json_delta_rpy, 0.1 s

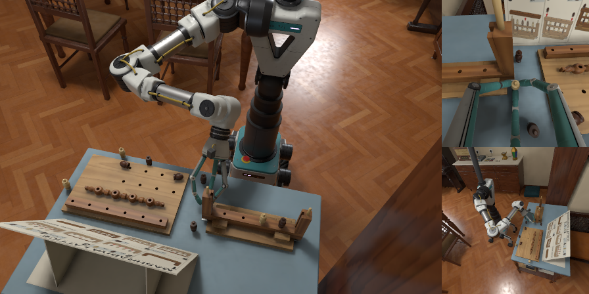R 613 -153 831, 64 -5 -77, -46 -83 -33, 16, tips 0 -15 199, 13 8 200, -11 7 199. Base. Camera 1143 -52 1758, -63 -8 -77, -18 98 5

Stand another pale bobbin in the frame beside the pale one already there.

{"arm": {"position": {"x": -1.6, "y": 1.0, "z": 6.8}, "rotation": {"roll": -0.2, "pitch": 0.2, "yaw": 0.0}, "grip": 0.01}}
